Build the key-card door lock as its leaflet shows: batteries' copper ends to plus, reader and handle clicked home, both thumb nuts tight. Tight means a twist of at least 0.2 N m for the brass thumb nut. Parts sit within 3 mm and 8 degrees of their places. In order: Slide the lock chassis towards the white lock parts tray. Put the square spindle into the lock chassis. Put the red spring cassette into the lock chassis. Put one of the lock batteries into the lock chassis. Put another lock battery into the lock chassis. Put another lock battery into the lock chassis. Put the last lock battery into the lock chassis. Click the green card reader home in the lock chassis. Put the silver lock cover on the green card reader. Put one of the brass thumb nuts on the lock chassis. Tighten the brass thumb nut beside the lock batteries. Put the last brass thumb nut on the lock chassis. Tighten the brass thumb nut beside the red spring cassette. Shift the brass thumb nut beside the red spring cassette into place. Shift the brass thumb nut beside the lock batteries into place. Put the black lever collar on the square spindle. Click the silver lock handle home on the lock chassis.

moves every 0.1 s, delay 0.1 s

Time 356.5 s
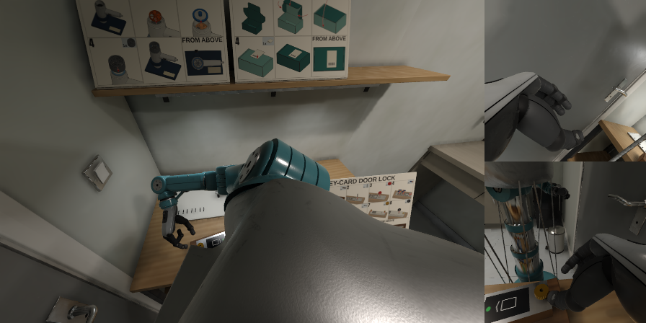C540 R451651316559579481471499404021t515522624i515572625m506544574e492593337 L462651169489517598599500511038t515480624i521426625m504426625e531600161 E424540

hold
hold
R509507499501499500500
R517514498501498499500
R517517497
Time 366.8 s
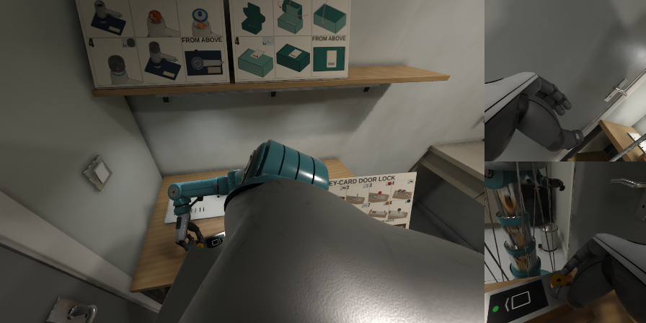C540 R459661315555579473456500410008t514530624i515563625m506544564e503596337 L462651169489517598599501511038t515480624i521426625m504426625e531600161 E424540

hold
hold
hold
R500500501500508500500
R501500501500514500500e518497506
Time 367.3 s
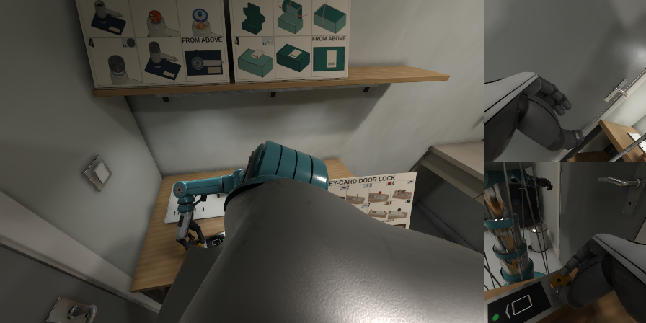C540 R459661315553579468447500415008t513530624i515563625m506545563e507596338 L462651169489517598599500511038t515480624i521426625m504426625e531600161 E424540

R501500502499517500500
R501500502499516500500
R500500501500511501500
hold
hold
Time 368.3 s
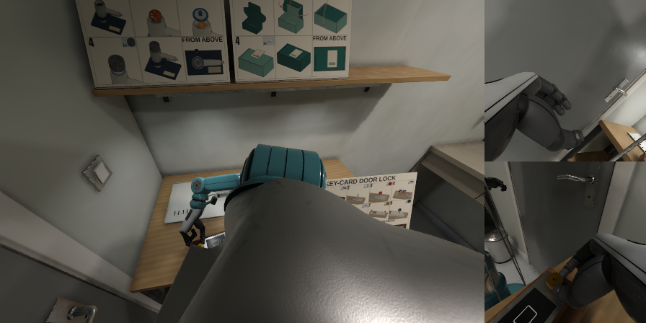C540 R459661316534579449417500444004t513534622i516560624m506545563e523594340 L463651169489518598599500511038t515480624i521426625m504426625e531600161 E424540

hold
Rt504523489
Rt503516493i504481491
Rt499491505i498512504m500499511
R504502497t500494505
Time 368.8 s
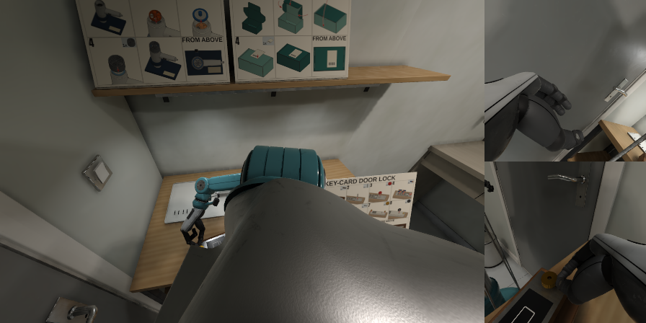C540 R459661316532579448415499447000t515543620i517553622m507544565e525594340 L462651169489518598599500511038t515480624i521426625m504426625e531600161 E424540

Rt500496504
Rt501501502
Rt502503501
R500500500500500500500t502504499i501494499
Rt503519492i503479493m500500498
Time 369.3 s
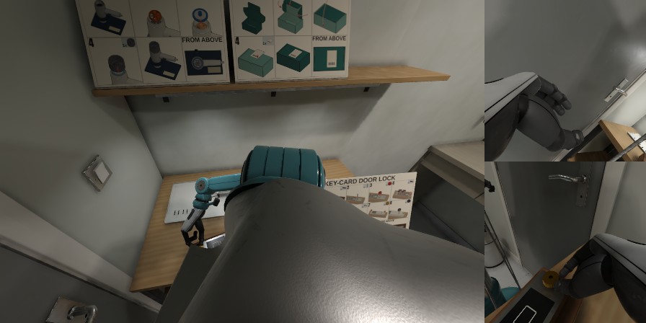C540 R459661316532579448415500447000t514541624i515563625m506544574e525594340 L462651169489518598599500511038t515480624i521426625m504426625e531600161 E424540

Rt505531483i506468485m500500497
Rt506533480i506470483m500500497
Rt505526485i505477487m500500497
Rt506520489i504482491m500500497
Rt505514493i503487494m500500497
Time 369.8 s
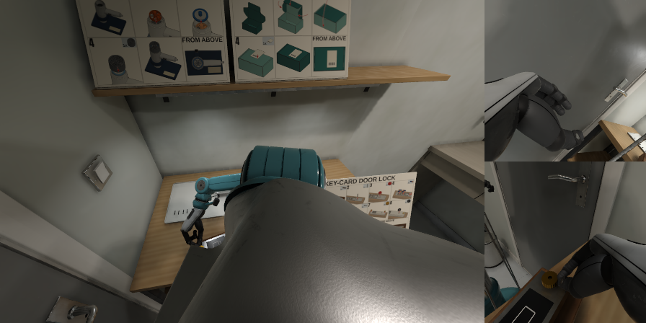C540 R459661316532579448415500447000t512548621i516555623m507544570e525594340 L462651169489517598599500511038t515480624i521426625m504426625e531600161 E424540

R500500500t505509495i503492497m500500497
Rt504504497i502497499
Rt502498500i499502501m500500499
Rt501496500i498504501m500500502
hold
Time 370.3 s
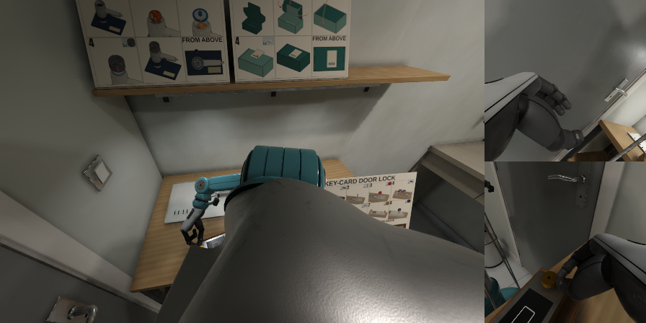C540 R459661316532579448415500447000t514545621i517558624m507544568e524594340 L462651169489517598599500511038t515480624i521426625m504426625e531600161 E424540

Rt501499500i500501500m500500503
Rt501501500i500499500
Rt501499501i500501500
Rt501489503i499506501m500500502
Rt501480503i498513501m500500504
Rt501478502i498512501m500500502
Rm500500502
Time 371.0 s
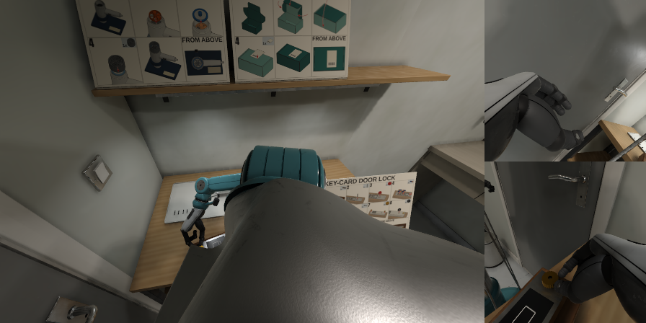C540 R459661316532579448415500447008t515532624i516567625m507544573e524594340 L462651169489517598599500511038t515480624i521426625m504426625e531600161 E424540

Rt500493500m500500501
hold
Rt500500501
hold
Ri500499500
Rt500501500
hold
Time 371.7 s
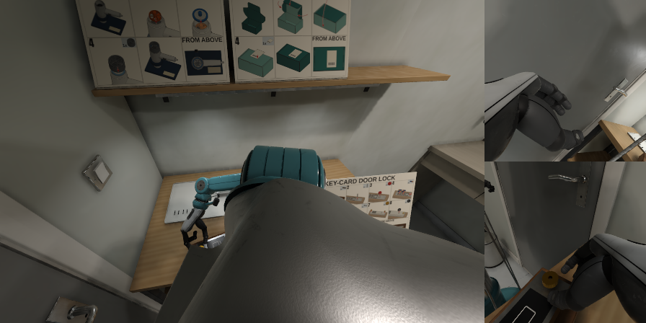C540 R459661316532579448415500447020t515522624i515571626m507544574e524594340 L462651169489517598599500511038t515480624i521426625m504426625e531600161 E424540

hold
R501490500t500498500i500502500
R500479502
R494465509501500499500
R486456513503501499500
R477458507509504497500
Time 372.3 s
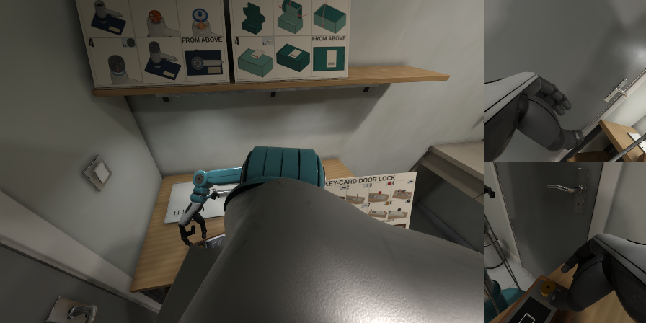C540 R456648319532580450415501448023t515521624i515573626m507544574e526588345 L462651169489517598599501511038t515480624i521426625m504426625e531600161 E424540

R472466497515507496500
R470471490519507495500
R469473489520507495500
R469475490521505494500
R470477491521504494500
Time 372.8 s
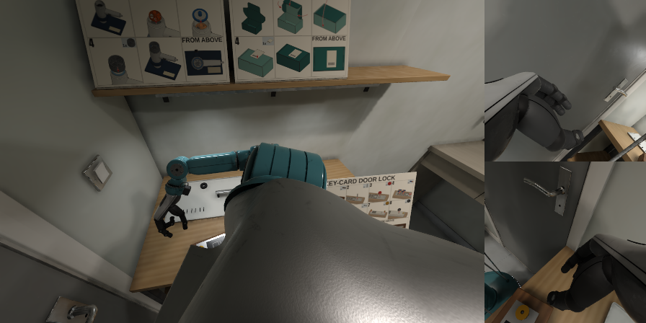C540 R441633316536590475411525461023t515521624i515573626m507544574e515582351 L462651169489517598599500511038t515480624i521426625m504426625e531600161 E424540

R470480492522501492500
R472484493522498491500
R475493497519494489500
R481502500516490488500
R491510503509486489500
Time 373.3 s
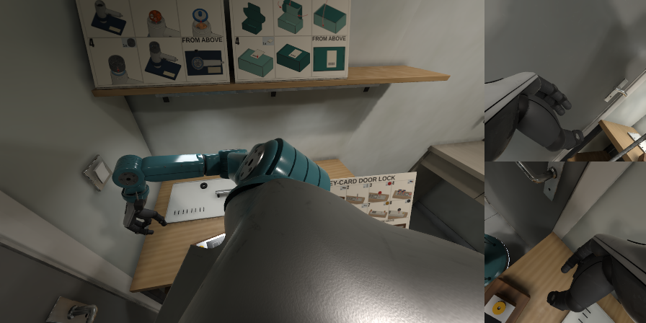C540 R429627315551585510420552469023t515521624i515573626m507544574e489583344 L462651169489517598599500511038t515480624i521426625m504426625e531600161 E424540

R499515505503485492500
R505517505498485494500
R508517505496486496500
R509517504495487496500
R510517504495488496500
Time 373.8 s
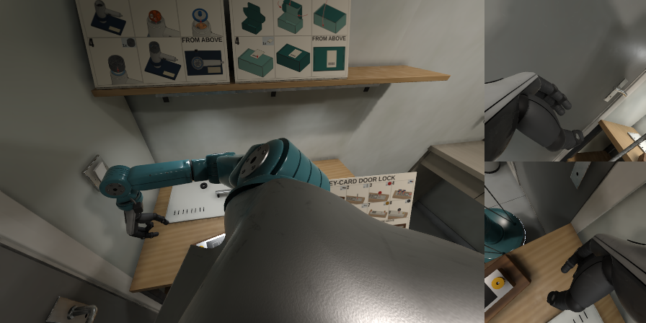C540 R431635318556580523437559450023t515521624i515573626m507544574e485584342 L462651169489517598599500511038t515480624i521426625m504426625e531600161 E424540

R511516504495488495500
R511516504495489494500
R511516503496489494500
R511517503496489493500
R512517503496488492500
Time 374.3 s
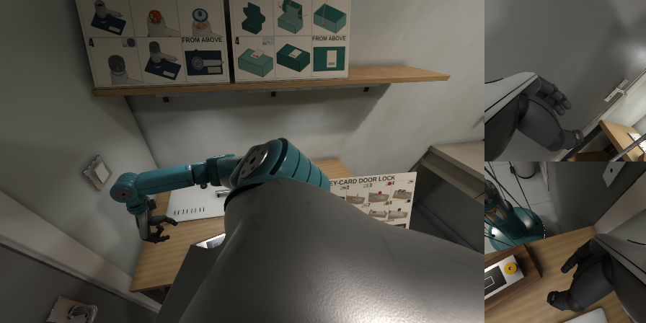C540 R437644320559575528456560433023t515521624i515573626m507544574e485586341 L462651169489517598599500511038t515480624i521426625m504426625e531600161 E424540

R513517503495488492500
R513518501495488492500
R514519501494487491500
R514518500492487491500
R514516499490487492500
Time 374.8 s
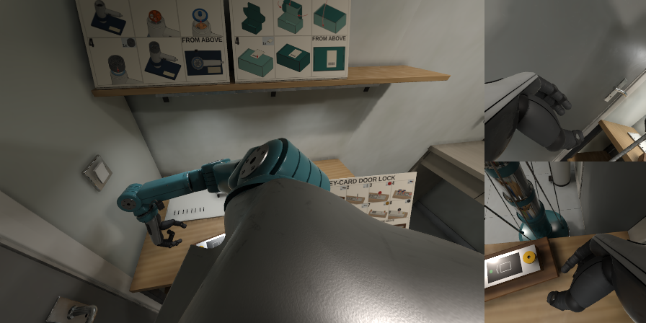C540 R445654321564569535484555418023t515521624i515573626m507544574e482588336 L462651169489517598599500511038t515480624i521426625m504426625e531600161 E424540

R515514498489487494500
R514512496487488495500
R512507493484489496500
R510502490481490496500
R508494486477493497500
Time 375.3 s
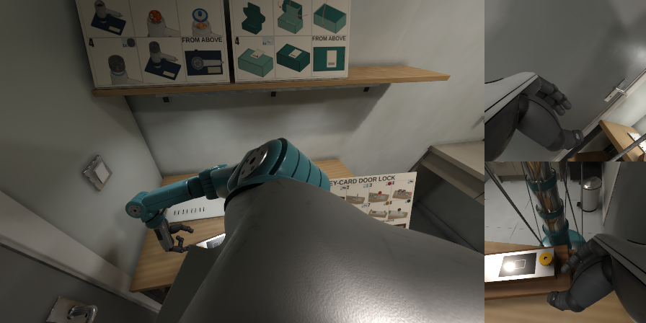C540 R451658318563572529505534406023t515521624i515573626m507544574e481591333 L462651169489517598599500511038t515480624i521426625m504426625e531600161 E424540

R505487482475497497500e497500498
R502485483478500497500e495496501
R499486487483501498500e495495502
R499492493490502499500e497497502
R500497497496501499500
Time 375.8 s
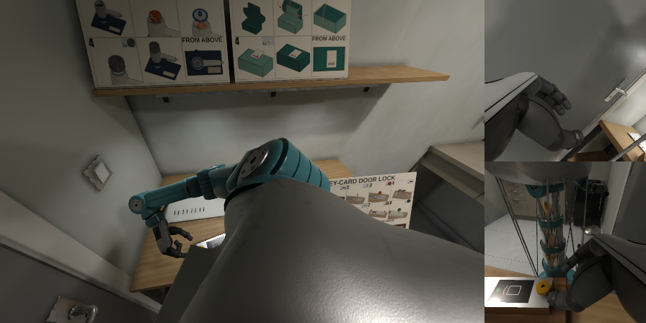C540 R452652310565576505507500400023t515521624i515573626m507544574e480590333 L462651169489517598599500511038t515480624i521426625m504426625e531600161 E424540

hold
hold
hold
R508506502t500501500i500499500
R516513504501500501500
R517516504
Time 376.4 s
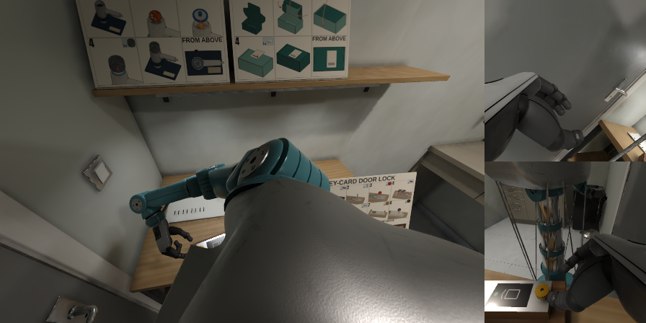C540 R454653310566575505507500400023t515521624i515573626m507544574e482591334 L463651169489517598599500511038t515480624i521426625m504426625e531600161 E424540

R513516502i500499500
R510516501
R508515500
R505509500
hold
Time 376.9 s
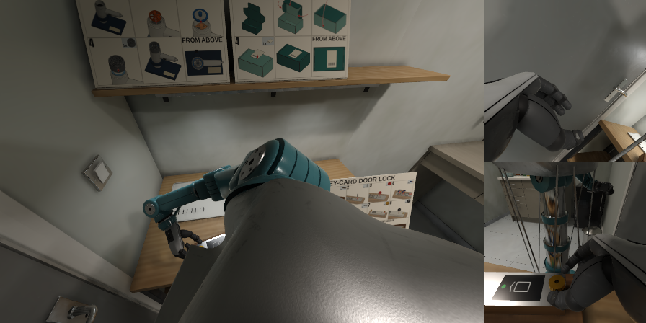C540 R460661311565575505507501400022t515521624i515572626m507544574e485593333 L462651169489517598599500511038t515480624i521426625m504426625e531600161 E424540

R500500500500500500500
R500500500
hold
Rt500505500i500494500
hold
Rt500505500i500494500
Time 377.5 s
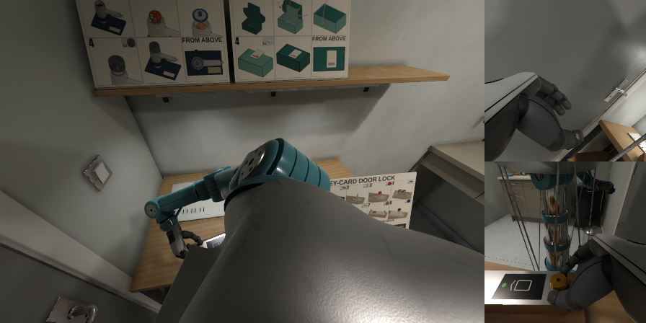C540 R460661311565575505507501400015t515525624i515567626m507544574e485593333 L462651169489517598599500511038t515480624i521426625m504426625e531600161 E424540

Rt500505500i500494500
Rt500504500i500494500
Rt500502500i500499500
Rt501513496i502486495m500500499
Rt503527490i505473488m500500497
Rt504537483i507463481
Rt504533486i507467484m500500497
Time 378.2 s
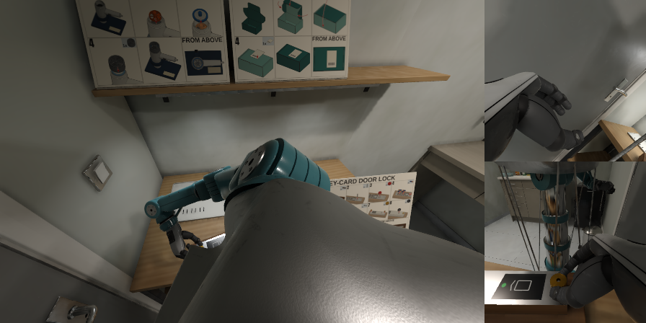C540 R460661311565576505507501400009t515529624i515563625m507544572e485593333 L462651169489517598599500511038t515480624i521426625m504426625e531600161 E424540

Rt503526490i505473489m500500497
Rt503522492i504477491m500500497
Rt504526490i505474489m500500497
Rt505530488i506470486m500500497
Rt506533485i507467483m500500497
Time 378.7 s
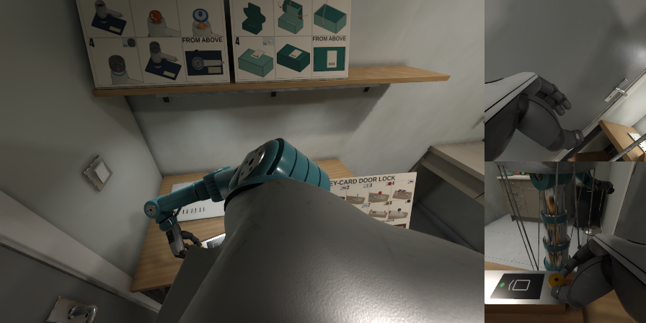C540 R460661311565576505507501400007t514531624i515562625m507544567e485593333 L463651169489517598599500511038t515480624i521426625m504426625e531600161 E424540

R503500501500501499500t506534484i507466482m500500497
R503500501500507499500m500500497
R503500502499512500500m500500497
R503500501499509500500
hold
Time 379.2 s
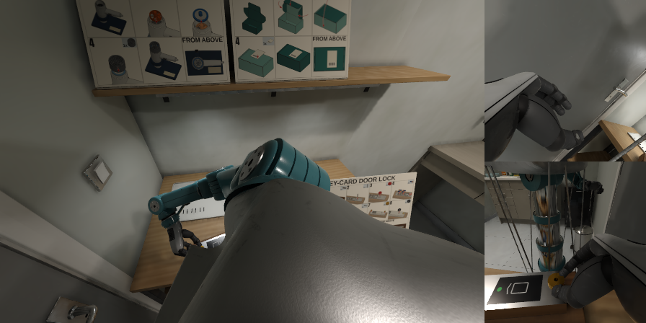C540 R459661311565576497495500400006t513532623i516561625m507544563e487593335 L463651169489518598599500511038t515480624i521426625m504426625e531600161 E424540

hold
R503500501500507499500
R503500502500513499500
R504501501500510499500
R504501500
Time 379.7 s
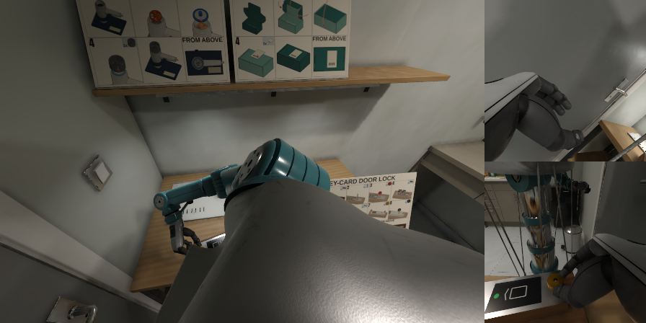C540 R459661312564576489483500401004t511533623i516561625m507544563e490593336 L462651169489517598599500511038t515480624i521426625m504426625e531600161 E424540

Rt510532485m499501500
hold
hold
R504501501500507500500
R504501501500513500500
R504501501499510499500
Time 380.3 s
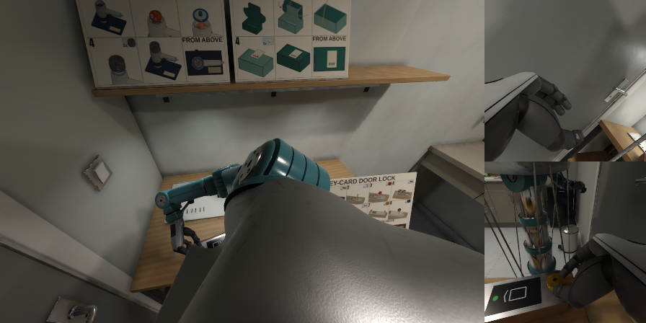C540 R459661312563576485477500403004t512533623i516560625m506545563e494593338 L463651169489517598599500511038t515480624i521426625m504426625e531600161 E424540

R504501500499504499500
Rt512531486
hold
hold
R501500500500500500500
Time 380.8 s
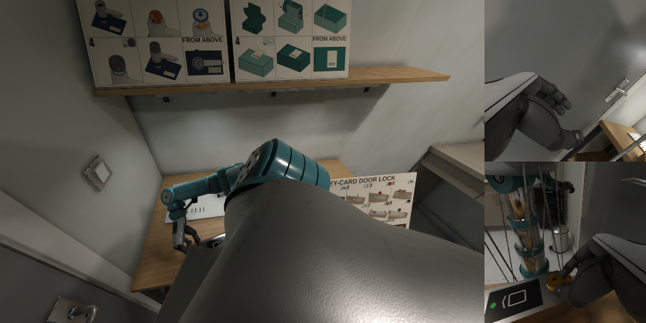C540 R459661312562576481471500404001t513536622i516558624m506545563e494593338 L463651169489518598599500511038t515480624i521426625m504426625e531600161 E424540

Rt504522489i505474486
Rt503516493i504479490
Rt502511496i503483493m500500501
Rt502507498i502488495m500499502
Rt502503499i501492497m500500502
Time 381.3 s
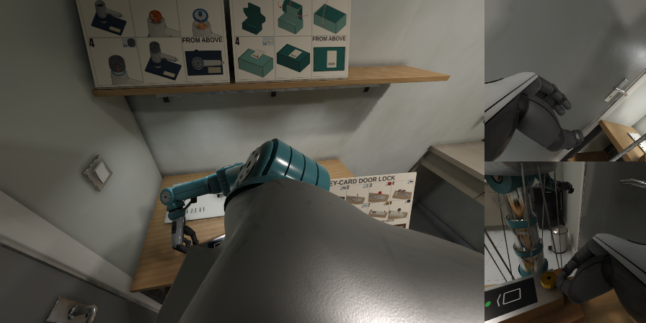C540 R458661312562576481471500404000t515544620i517552623m506545563e494593338 L463651169489517598599500511038t515480624i521426625m504426625e531600161 E424540

Rt502501500i501495498m500500502
Rt501491502i500506501m500501504
Rt500482503i498516503m500499507
Rt500481503i498519503m500499505
Ri498518502m500500503
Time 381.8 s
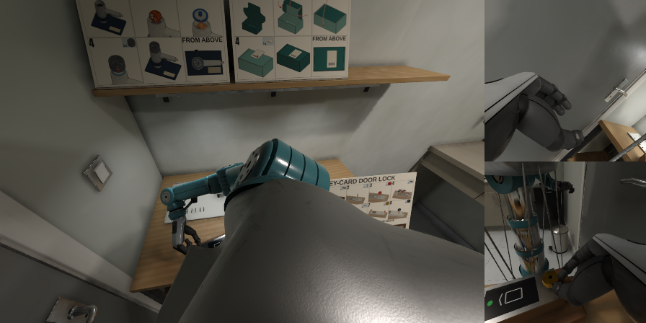C540 R459661312563576481471500404015t515526624i515568626m506544570e494593338 L462651169489517598599501511038t515480624i521426625m504426625e531600161 E424540

Ri499508500m500500502
Rt500498500i500502500m500500502
Rm500500502
Ri500498500m500500502
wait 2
R503500498500496500500t500499500i500501500
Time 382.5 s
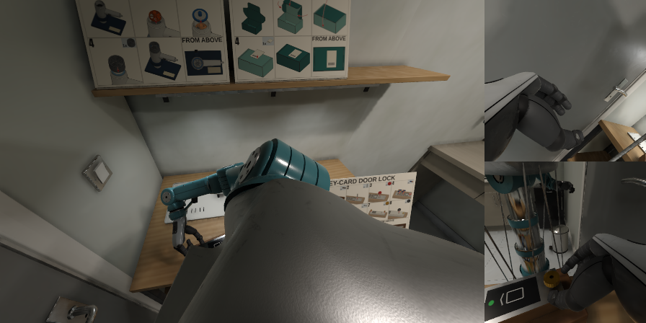C540 R459661312563576481471500404021t515522624i515572626m506544573e494593338 L462651169489517598599500511038t515480624i521426625m504426625e531600161 E424540

R506501496500491499500
R507501495500487499500
R507500494500485500500
R506500495500486500500
R505501496500489500500
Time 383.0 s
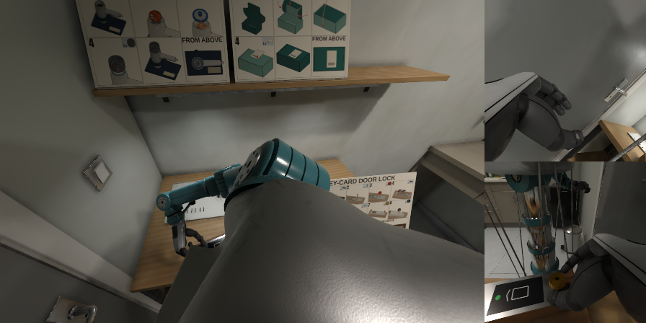C540 R462661310565575495492500400022t515521624i515573626m506544574e491594336 L462651169489517598599500511038t515480624i521426625m504426625e531600161 E424540

hold
R501500499500498500500
Ri500499500
hold
hold
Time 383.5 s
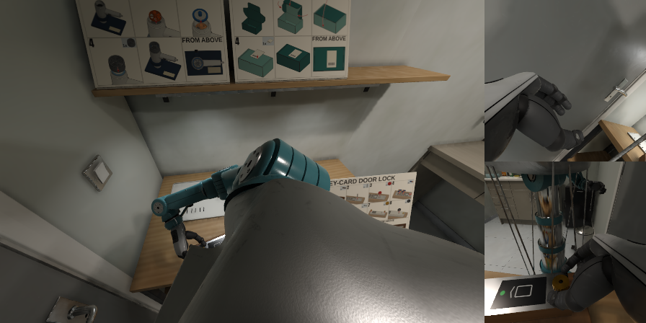C540 R463661310566575498497500400022t515521624i515572626m506544574e490594336 L462651169489517598599500511038t515480624i521426625m504426625e531600161 E424540

Rt500505500i500494500
hold
Ri500493499
Rt500504500i500493499
Rt500504500i500494500
Rt500499500
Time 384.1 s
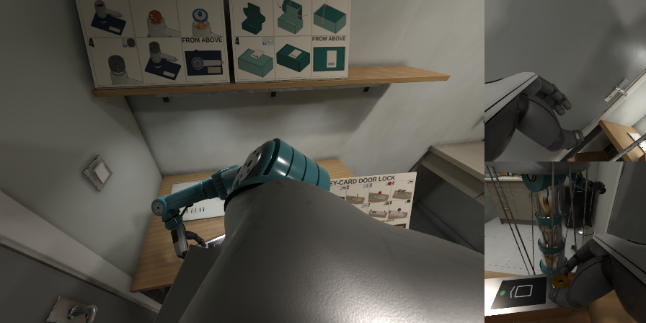C540 R463661310566575498497500400012t516526625i515564625m506544574e490594336 L462651169489517598599500511038t515480624i521426625m504426625e531600161 E424540

Rt500505499i501496499
Rt501518495i503484494m500499498
Rt503530489i505474488m500500497
Rt503534486i505470485
Rt503534485i506469484m500500497
Rt504534485i507468483m500500497
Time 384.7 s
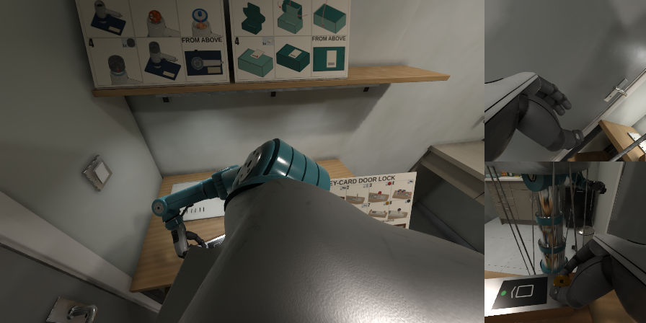C540 R463662310566575498497500400007t516530624i516560625m506544571e490594336 L462651169489517598599501511038t515480624i521426625m504426625e531600161 E424540

Rm500500497
Rm500500497
Rm500500497
R496499500500501500500
R496499501500507500500m500500497
R496499501500512500500
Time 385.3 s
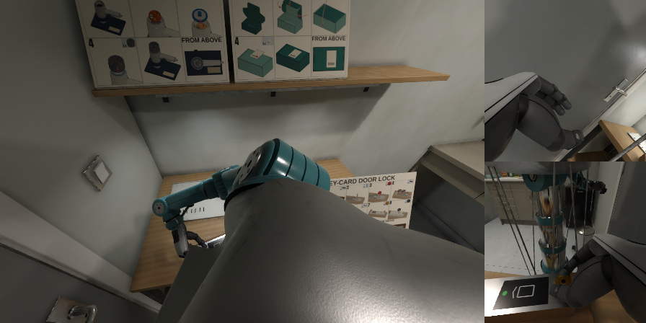C540 R464662310566575498496500400006t517531624i516560624m506544566e491594336 L462651169489517598599501511038t515480624i521426625m504426625e531600161 E424540

R496499501500510501500
Rt503533485m500501498
hold
hold
R499500500500500500500
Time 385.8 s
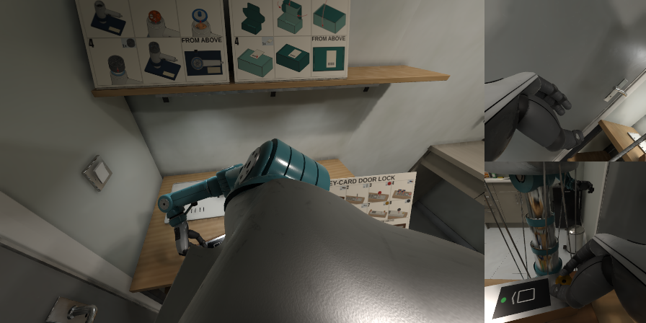C540 R464662310566575491486500401006t516531623i516560624m507545563e494594337 L462651169489517598599501511038t515480624i521426625m504426625e530600161 E424540

hold
hold
hold
R500500500500500500500
hold
hold
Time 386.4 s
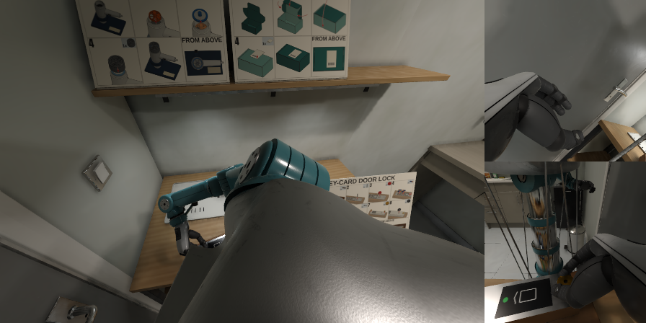C540 R466662310567574492487501401000t519541621i517550621m507545563e494594337 L462651169489517598599501511038t515480624i521426625m504426625e530600161 E424540

Rt501526487i505476486
Rt501524488i505477487
Rt501523488i505478487
Rt499514493i503486493m500500502
Rt497495500i500506501m500497504
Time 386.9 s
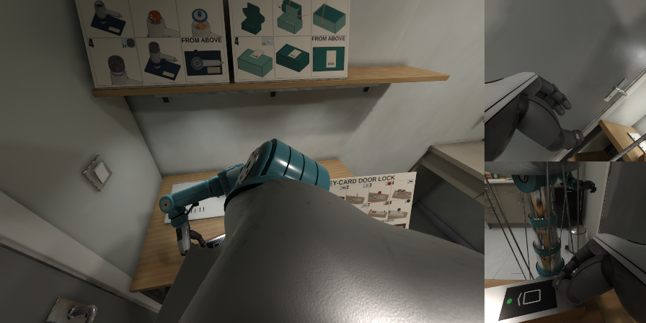C540 R466662310567574492487501401000t519541621i517551622m507545563e494594338 L462651169489517598599501511038t515480624i521426625m504426625e530600161 E424540

Rt496479503i498522504m500499509
Rt496477503i498524504m500499506
Rt495479502i498523503
Rt498491501i499511501m500500502
Rt499499500i499504500m500500504
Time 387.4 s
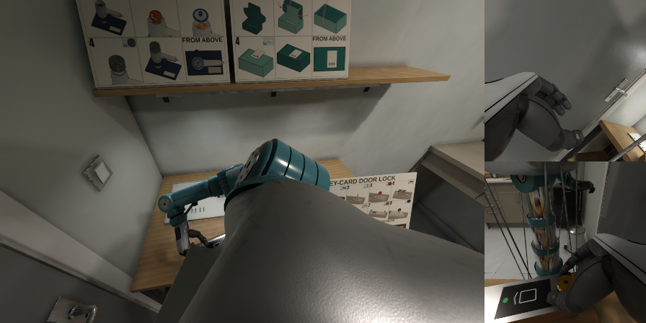C540 R465662310566575491486500401027t515518624i515577626m507543571e494594337 L462651169489517598599500511038t515480624i521426625m504426625e531600161 E424540

Rt500502501i500497500
Rt500503501
Rt499504501i500497500
Rt499504500
Ri500498500
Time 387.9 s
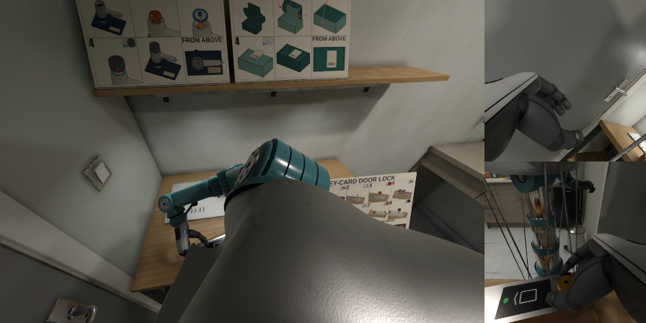C540 R464662310566575491486501401023t516521625i515574626m507543574e494594337 L462651169489517598599500511038t515480624i521426625m504426625e531600161 E424540

Rt498503499
R497500500t498503499i500498499
R492499500499501502500
R489499501499502503500
R490499502500501503500
R493499501500500502500t499499500
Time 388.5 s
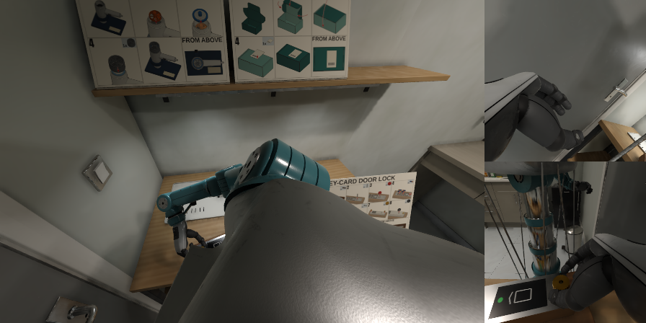C540 R461661310564576490485499401018t515524624i515572625m507543574e492593337 L462651169489517598599500511038t515480624i521426625m504426625e531600161 E424540

hold
Rt500498500
Rt501498500
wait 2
R503500501
R505500501
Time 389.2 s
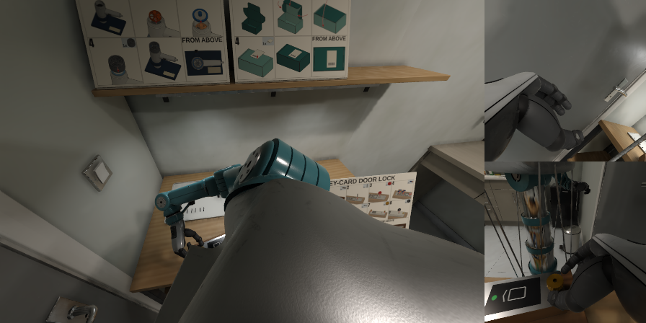C540 R460661310563577490485499401021t515522624i515572625m507543574e492593337 L462651169489517598599500511038t515480624i521426625m504426625e531600161 E424540

R505500501
R502500500
hold
hold
hold
R500500500501499499500
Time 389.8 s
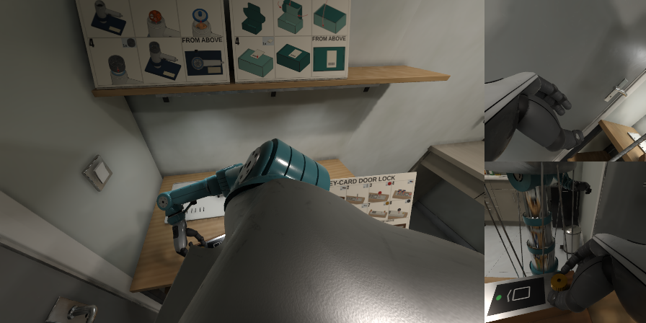C540 R462661311563577490485499401021t515522624i515572625m507543574e493593338 L462651169489517598599500511038t515480624i521426625m504426625e531600161 E424540

R499501499
hold
hold
hold
Rt500504500i500496500
hold
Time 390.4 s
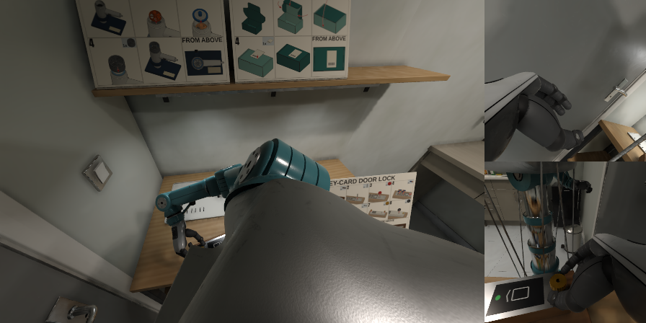C540 R461661310564576491486500401021t515522624i515572625m507543574e493593337 L462651169489517598599500511038t515480624i521426625m504426625e531600161 E424540

Rt500504500
Rt500503500i500496500
Rt500503500i500496500
Rt500503500
Rt500498500i500496500
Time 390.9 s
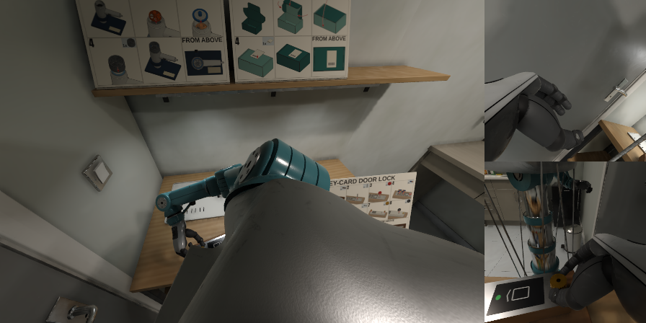C540 R461661310564576491486500401013t515526624i515566625m507543574e493593337 L462651169489517598599500511038t515480624i521426625m504426625e531600161 E424540

Ri500496500
Ri500498500
Rt501514497i502488496m500500499
Rt502527492i504477491m500500497
Rt503531489i505473487
Ri505473488m500500497
